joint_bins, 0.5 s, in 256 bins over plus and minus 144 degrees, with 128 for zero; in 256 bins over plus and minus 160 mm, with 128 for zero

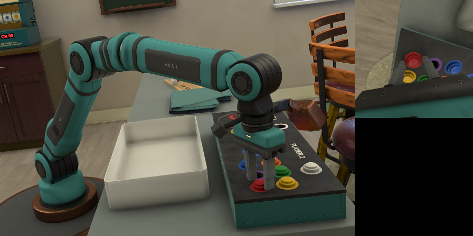R joints 53 38 58 0 83 -73, 639 -766 831, 0 0 -100, -35 94 0, 44. Base. Camera 393 -1473 1238, 11 94 -32, 98 -16 -12

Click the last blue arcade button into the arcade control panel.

126 125 130 128 129 130 102 128 128 128
